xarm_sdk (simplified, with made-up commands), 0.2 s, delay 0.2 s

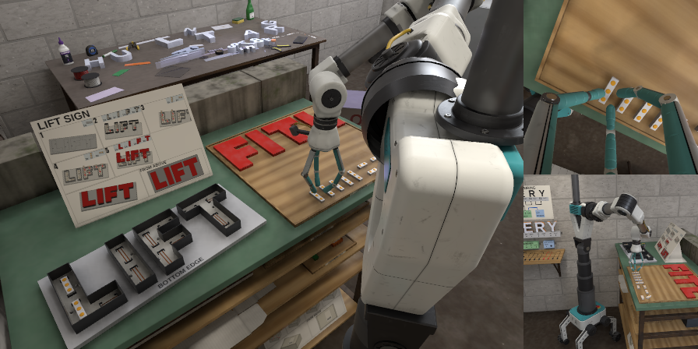R 168 -439 904, 0 0 -100, -62 -78 -1, 22, tips 0 -17 200, 15 9 199, -15 9 200. Base. Camera 98 352 1549, 23 -76 -60, -96 -27 -3
arm.set_servo_cartesian([168.2, -439.5, 903.7, -179.6, 0.0, -38.5])
arm.set_gripper_position(106)
arm.move_thumb(0.0, -17.0, 199.8)
arm.move_index(14.9, 8.8, 199.3)
arm.move_middle(-15.2, 8.5, 199.7)
base.move(0.0, 0.0, 0.0)

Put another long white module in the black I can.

arm.set_servo_cartesian([168.6, -439.0, 900.7, -179.8, 0.0, -38.5])
arm.move_thumb(0.0, -16.7, 199.4)
arm.move_index(14.5, 8.3, 199.7)
arm.move_middle(-14.7, 8.8, 199.5)
base.move(0.1, 0.1, 0.0)
